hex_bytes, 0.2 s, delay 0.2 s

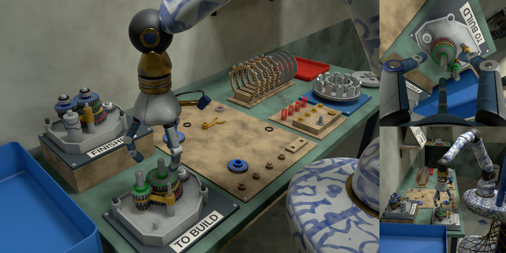R -71 398 558, -1 100 0, -43 0 -90, 71, tips 0 -43 146, 38 22 147, -38 22 147. Base. Camera 528, -1 51 86, 100 3 0

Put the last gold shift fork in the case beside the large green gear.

7BD5BC84A7FE7FD7E9A5C80086D8007A97CE8008627CE800800800800
